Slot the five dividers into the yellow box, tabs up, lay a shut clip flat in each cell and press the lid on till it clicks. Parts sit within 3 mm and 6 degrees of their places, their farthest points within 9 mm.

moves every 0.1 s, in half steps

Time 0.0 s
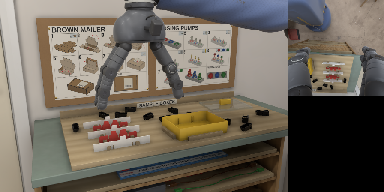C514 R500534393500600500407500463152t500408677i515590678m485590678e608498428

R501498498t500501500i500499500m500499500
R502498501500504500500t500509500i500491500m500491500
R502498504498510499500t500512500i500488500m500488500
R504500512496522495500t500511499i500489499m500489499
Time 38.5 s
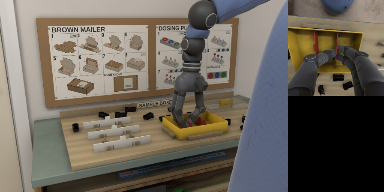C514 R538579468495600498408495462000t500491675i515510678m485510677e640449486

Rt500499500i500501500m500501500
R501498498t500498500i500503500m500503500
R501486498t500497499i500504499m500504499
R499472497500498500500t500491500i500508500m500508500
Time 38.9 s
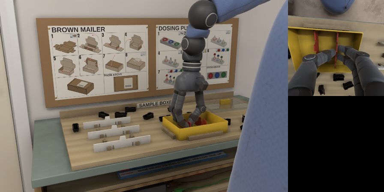C514 R538578469495600498408495462002t500488676i515513678m485512677e641448486

R499460497500490500500t500488501i500511500m500511501e513478487
R498456496502482501500i500508500m500508501e510474483
R487460490502474501500i500505500e498478485
R474470484502468501500t500498500m500502500e481484488
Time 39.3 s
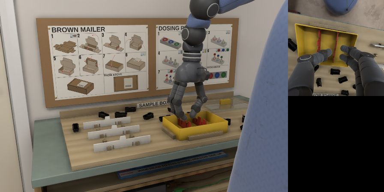C514 R537571468495600498411494454023t500477677i515522678m485522678e642443482

R464482478501466498500e465486492
R459490475501464498500e455490496
R457494474502464501500e455492496
R459496475502464501500e458492495
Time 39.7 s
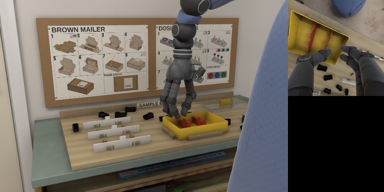C514 R530567464496600497426495433025t500476676i515523678m485523678e633440480

R460498473502464501500e456494494
R457498474500466500500e454496495
R457498474500466500500e452494494
R457498474502464501500e453494492
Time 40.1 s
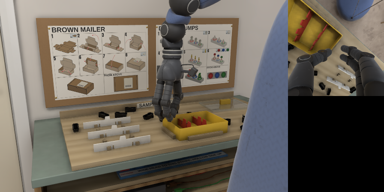C514 R520567459497600497448496415025t500476676i515523678m485523678e623438478

R458498472502464501500e454494491
R457498474502464501500
R457498474502464501500
R460498473502466501500
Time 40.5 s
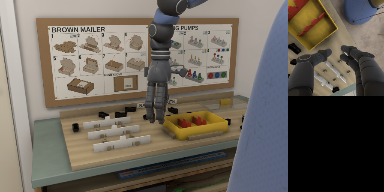C514 R513567454497600497469497405025t500476676i515523678m485523678e612436475

R458498472503466499500
R457498474503464499500e450492481
R457500474500464500500e451492480
R459498475500464500500
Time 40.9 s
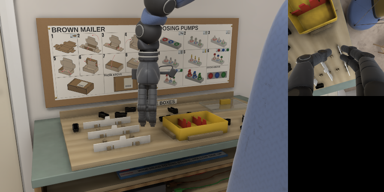C514 R503567448499600498498498400025t500476676i515523678m485523678e602434471

R459498475502466501500
R458498472503466499500
R457498474503464499500
R457498474503466499500
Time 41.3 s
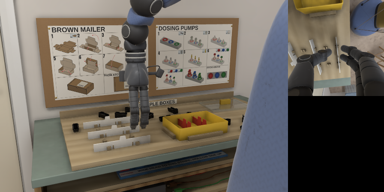C514 R494567444500600499524499403025t500476676i515523678m485523678e591432466

R459502475502474501500e455498477
R461504476502482501500
R469508478500490500500
R475512483
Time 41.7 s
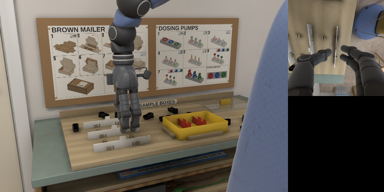C514 R487568440500600500537500407025t500476676i515523678m485523678e582432461

R486508492
R494502494
hold
hold
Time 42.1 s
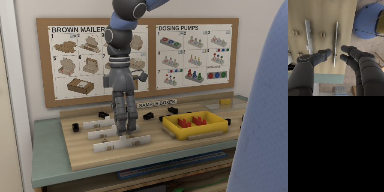C514 R485570438500600500538499407025t500476676i515523678m485523678e580433461

R500510500t500504500i500497500m500497500
R502522501502500501500t500505500i500496500m500496500
R502532501i500496500m500496500
R500534500t500505500i500496500m500496500
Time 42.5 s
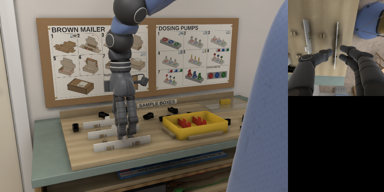C514 R485574439500600500538500407018t500480676i515520678m485520678e579435463

R498530499t500505500i500496500m500496500e487518511
R499522497t500505500i500496500m500496500e490512508
R500512496t500505500i500496500m500496500e496508507
Rt500505500i500496500m500496500e500506504
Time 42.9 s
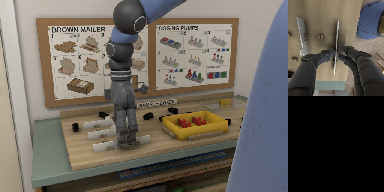C514 R485579439500600500538500407007t500486676i515516678m485516678e577438464

Rt500505500i500496500m500496500
Rt500505500i500496500m500496500
Rt500499500i500496500m500496500
R498496499t500504498i500497499m500497499
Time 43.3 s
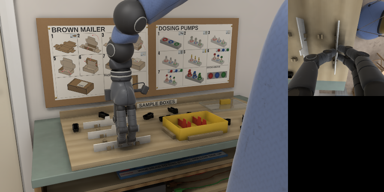C514 R485579439500600500538500407001t500489677i515513678m485512678e577438464

R498486499t500514493i500490496m500490496
R499474497t500524487i500484492m500484492
R501452498t500526486i500482491m500482491
R506438501i500481491m500481491e529468487
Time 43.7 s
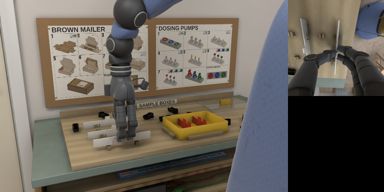C514 R485574439500600500538500407000t500491676i515511677m485511677e579435463

R525440513498500499500e546468493
R548456525e563478508
R574476541497500498500e580488523
R590492548497500498500e589494531
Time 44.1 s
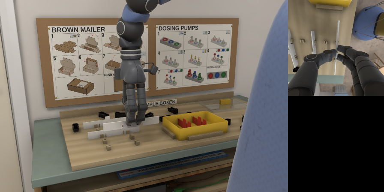C514 R494565444500600499538499407000t500492676i515511677m485511677e593429464

R597498552497500498500e594500530
R597498552497500498500e595502525
R596496550495500497500e594502523
R596496550e592502519
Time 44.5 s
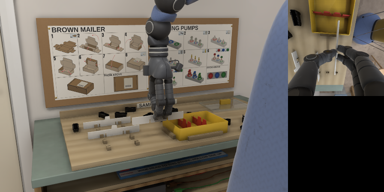C514 R513565454500600496538496408000t500492676i515511677m485511677e614429470

R595498551498500496500e592504514
R597498552498500496500e590506510
R592498549498500496500e585508507
R582502543e574508506
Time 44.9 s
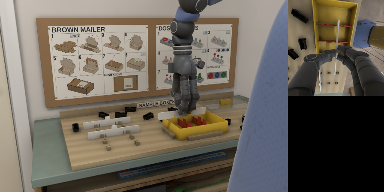C514 R533565465502600493538493408000t500492676i515511677m485511677e634430472

R557506530499500497500
R533508518e532522517
R513506506e515522518
hold
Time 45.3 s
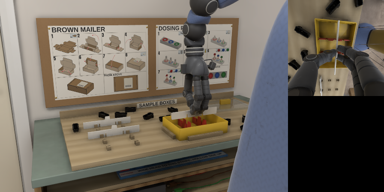C514 R544567471503600492538492408000t500492676i515511677m485511677e642433474

hold
hold
hold
hold
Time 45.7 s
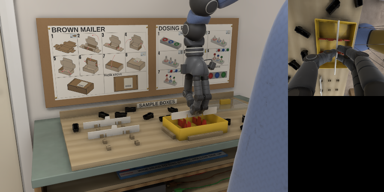C514 R544567471503600492538492408000t500492676i515511677m485511677e642433474

R499502502
R499504502
R499506502500502500500
R497506501
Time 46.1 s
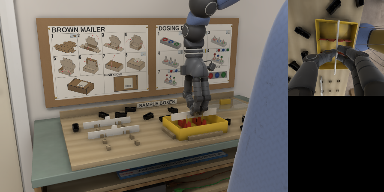C514 R544568472503600492537492407000t500492676i515511677m485511677e642434475

R498506499
R499506497
R499506497
R499508497
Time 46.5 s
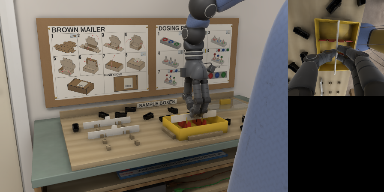C514 R544570472503600492537492407000t500492676i515511677m485511677e641435476

R499508497
R499510497
R499510497
R499512497
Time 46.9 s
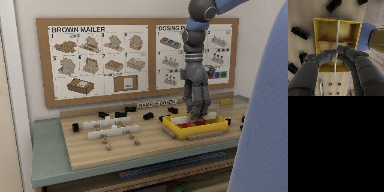C514 R544572472503600492537492407000t500492676i515511677m485511677e641436477

R498512496
R498512496
R499510497
R499510497
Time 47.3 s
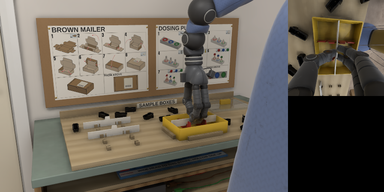C514 R544574472503600492537492407000t500492676i515511677m485511677e640438478

R499512497
R498512496
R498512496t500523488i500481491m500481491
R498510496
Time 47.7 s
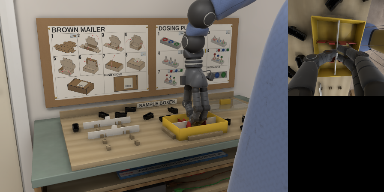C514 R544577472503600492537492407000t500492676i515511677m485511677e639439479

R499512497
R499512497e504524517
R499512497e508532521
R499510497e508532521
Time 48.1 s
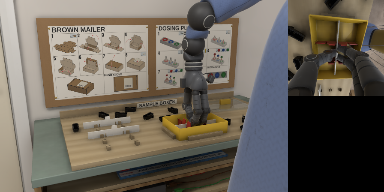C514 R544579472503600492537492407000t500492676i515511677m485511677e639443482

R499506497e505522515
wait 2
R499500497t500512495i500490496m500490496
R499498497t500499500i500499500m500499500
R499498497t500499500i500501500m500501500
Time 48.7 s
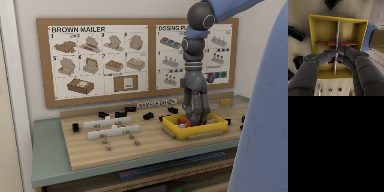C514 R544579472503600492537492408000t500491676i515511678m485511678e640444483

R499496497t500498500i500502500m500502500
R499484497t500497500i500503500m500503500
R499468497t500491500i500508500m500508500
R499454497t500487500i500511500m500511500
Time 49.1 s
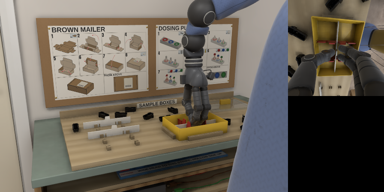C514 R544575472503600492537492407011t500484676i515517678m485517678e641443482

R493448496502500501500i500508500m500508500e509474482
R466456493e482476484
R439472488504500500500e449484492
R411488485e418494499
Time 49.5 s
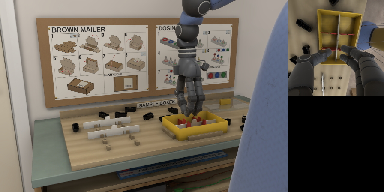C514 R536567471502600494537494407025t500475676i515523678m485523678e637438478

R392494481503500502500e401498500
R385498477503498502500e395504499
R387500478e395506495
R386498479503500502500e396508490
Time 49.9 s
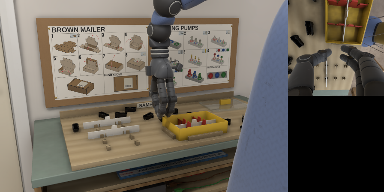C514 R512567467502600496538496408025t500475676i515523678m485523678e615437477

R386498479505500503500e398510487
R386498479e398512482
R386498479503500502500e400514479
R392502481503500502500e406516477
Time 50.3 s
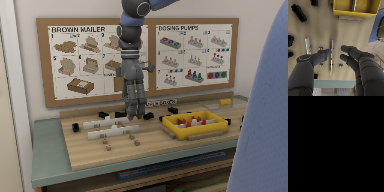C514 R488567463501600499538498407025t500475676i515523678m485523678e592439472

R403504483e415518478
R430508488e439518488
R459512491e464518497
R484510495501500503500e486512503
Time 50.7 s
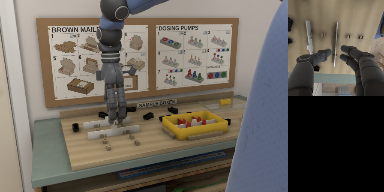C514 R475569462501600499538499407025t500475676i515523678m485523678e578442468

hold
hold
hold
R500508500502500501500t500504500i500496500m500496500
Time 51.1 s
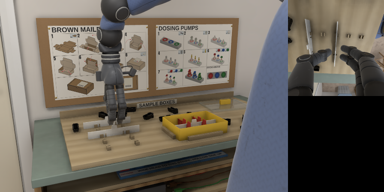C514 R475570462500600499538499408025t500475676i515523678m485523678e578442469

R502520501
R503532499t500504500i500495500m500496500
R501536498t500504500i500495500m500496500
R501532498t500504500i500495500m500496500
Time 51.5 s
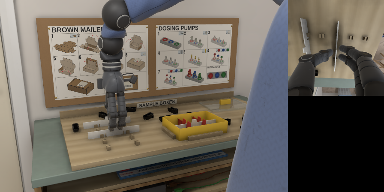C514 R475577462500600500538500407014t500481676i515517678m485518678e577446471

R499524497t500504500i500495500m500496500
Rt500504500i500495500m500495500
R499502497t500504500i500495500m500495500
Rt500504500i500495500m500495500
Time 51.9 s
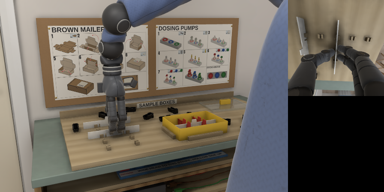C514 R475579462500600500538500407005t500485676i515512678m485513678e576448472

Rt500504500i500495500m500495500
Rt500504500i500499500m500495500
R499496497t500504498i500496498m500497498
R499486497t500513493i500488494m500490495
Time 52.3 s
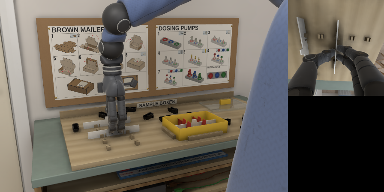C514 R476579462500600500538500408000t500488676i515510678m485510678e576448472

R501472498t500522488i500481491m500483491
R503450499t500524487i500480490m500481491
R508436498i500480490e520464482
R533440499
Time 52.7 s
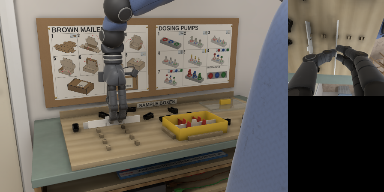C514 R477569462500600500538500408000t500490675i515509677m485509677e579442470

R564456499498500499500
R591476502497502498500
R607490505497502498500e592490526
R616498503495500497500e599492523
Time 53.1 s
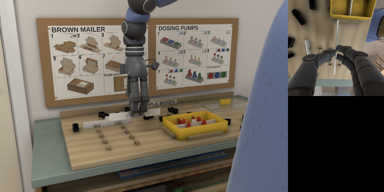C514 R497565463500600498537499407000t500490675i515509677m485509677e597438473

R615498500e600494521
R615498500495500497500e601498520
R614496502495500497500e603500516
R616498503496500495500e603504512
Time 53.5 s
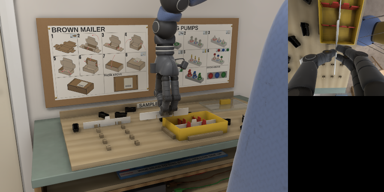C514 R518565463501600495537495407000t500490675i515509677m485509677e619436477

R616498503496500495500e604504507
R609500501e601506503
R598502501497500498500e592508503
R570506501e564510502
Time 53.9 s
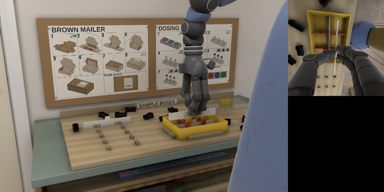C514 R544565464502600493537493407000t500490675i515509677m485509677e642437477

R540508499
R515508498
hold
R499498497499500497500
